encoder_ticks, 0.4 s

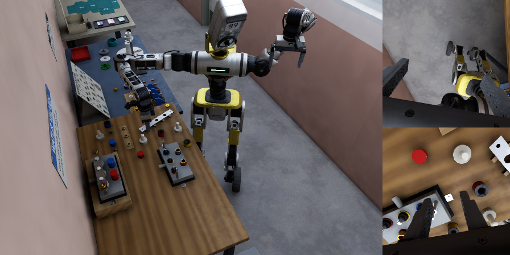R joints 111 77 -111 117 -86 87 -68, 368 -339 1028, 0 0 -100, -95 -31 0, 42. L joints 9 144 26 92 -30 112 -156, 274 296 1380, 0 0 -100, 0 -100 0, 110. Torso joints 469. Base. Camera 1439 64 2097, -71 -12 -70, -14 99 -3
3312,2920,787,3383,1072,3042,1272,42,2149,3682,2342,3094,1711,3317,268,110,469,0,0,2048

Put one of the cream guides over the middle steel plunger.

3236,3048,745,3396,973,2966,1197,42,2149,3682,2342,3094,1710,3317,268,110,469,0,0,2048
